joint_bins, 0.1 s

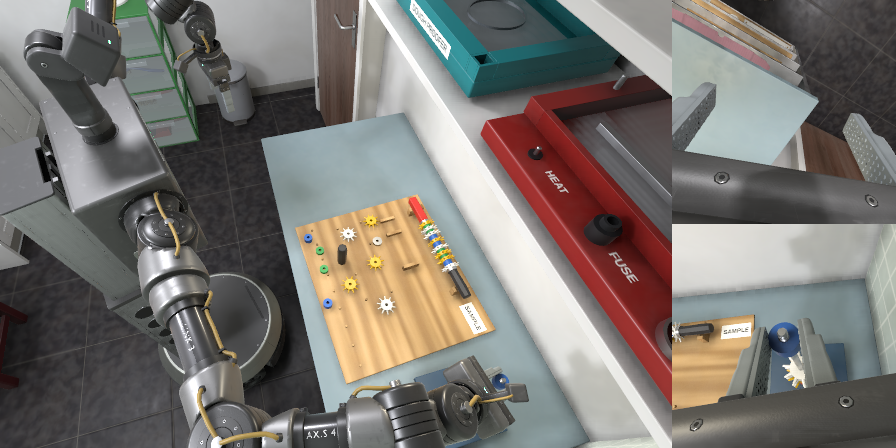R joints 68 99 -58 79 -49 10 -96, 473 -785 299, 79 -10 -61, -14 -99 -1, 25. L joints 150 28 -119 137 -53 37 -162, 349 190 334, 0 0 -100, 0 100 0, 110. Torso joints 768. Base. Camera 144 -731 1017, 30 46 -83, 84 -54 1

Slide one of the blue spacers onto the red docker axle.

125 129 119 131 139 130 131 0 128 128 128 129 128 128 129 255 128 128 128 128
